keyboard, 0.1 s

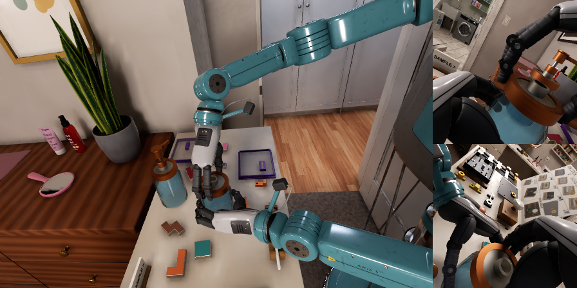R -64 392 386, 0 100 0, -37 0 -93, 66, tips 15 8 125, 24 89 125, 6 88 125. L -63 453 381, -34 31 89, 93 0 36, 73, tips 15 -2 124, 24 -90 125, 6 -91 125. Camera 521, -9 59 80, 99 14 0

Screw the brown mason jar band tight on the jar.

R> e8 x17 thumb 2 13 -8 index 0 -7 -2 middle -1 -7 -3 L> x16 thumb 2 -12 -7 index -1 7 -2 middle -1 7 -2
